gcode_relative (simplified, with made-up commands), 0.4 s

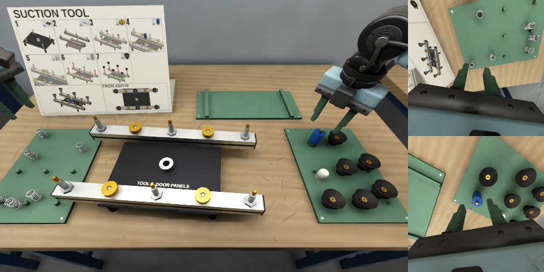R 532 -306 944, 0 0 -100, -74 -67 -1, 47. L 538 435 984, 0 0 -100, -91 41 0, 33. Base. Head 0 50. Camera 200 0 1283, 65 0 -76, 0 -100 0

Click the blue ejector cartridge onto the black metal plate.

T2 G91 G1 X18.1 Y25.1 Z-32.7 A0.1 B0.0 C16.3 S32.9
